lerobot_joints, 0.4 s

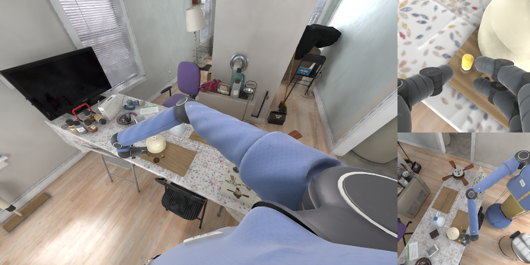R joints 75 -2 -113 69 -60 -44 -96, 894 147 832, 59 -14 -79, -24 -97 0, 26, tips 0 -25 176, 15 24 178, -15 24 178. Torso joints 882. Base. Head -23 46. Camera 133 -33 1699, 64 -27 -72, -39 -92 0
{"j1.pos": 74.7, "j2.pos": -1.7, "j3.pos": -112.5, "j4.pos": 68.7, "j5.pos": -60.2, "j6.pos": -44.2, "j7.pos": -96.2, "grip.pos": 17, "thumb_x.pos": 0.0, "thumb_y.pos": -24.8, "thumb_z.pos": 176.3, "index_x.pos": 15.2, "index_y.pos": 23.6, "index_z.pos": 178.1, "middle_x.pos": -15.2, "middle_y.pos": 23.8, "middle_z.pos": 178.2, "t1.pos": 882.1, "forward.pos": 0.0, "left.pos": 0.0, "turn_left.pos": 0.0, "pan.pos": -22.9, "tilt.pos": 45.8}

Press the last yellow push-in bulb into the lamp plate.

{"j1.pos": 73.6, "j2.pos": -2.4, "j3.pos": -114.4, "j4.pos": 63.9, "j5.pos": -55.3, "j6.pos": -42.2, "j7.pos": -100.4, "grip.pos": 17, "thumb_x.pos": 0.0, "thumb_y.pos": -25.7, "thumb_z.pos": 176.0, "index_x.pos": 15.2, "index_y.pos": 24.1, "index_z.pos": 178.1, "middle_x.pos": -15.2, "middle_y.pos": 23.7, "middle_z.pos": 178.3, "t1.pos": 882.1, "forward.pos": 0.0, "left.pos": -0.1, "turn_left.pos": 0.0, "pan.pos": -22.8, "tilt.pos": 45.8}
